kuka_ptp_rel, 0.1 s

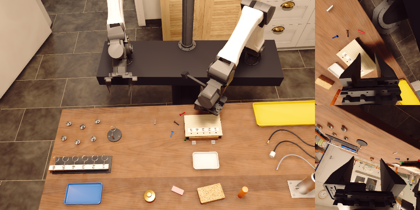R joints 9 -47 162 14 95 -14, 296 -289 104, 78 3 -63, -24 94 -25, 75. L joints 33 21 100 56 83 95, 337 45 95, -2 -13 -99, -88 47 -4, 40. Camera 937 -18 1008, -54 -10 -83, -6 100 -7

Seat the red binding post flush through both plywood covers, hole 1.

L: PTP_REL {A1 4.15, A2 2.11, A3 -2.79, A4 0.00, A5 6.36, A6 -0.52}
